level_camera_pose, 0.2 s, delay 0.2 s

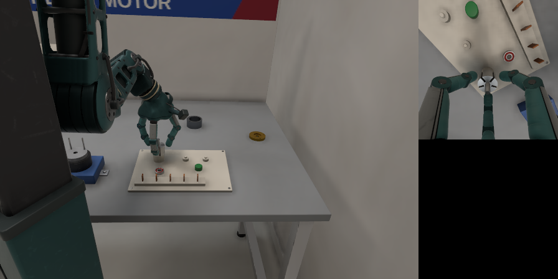R -131 423 709, -1 100 0, -88 -1 -48, 48, tips 0 -32 153, 28 16 152, -28 16 152. Base. Camera 485, 2 49 87, 100 -4 0
R467606427499600500412499452048t500500500i500500500m500500500 B500500500

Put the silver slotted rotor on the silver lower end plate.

R467607427499600500413500452047t500501500i499500500m501499500
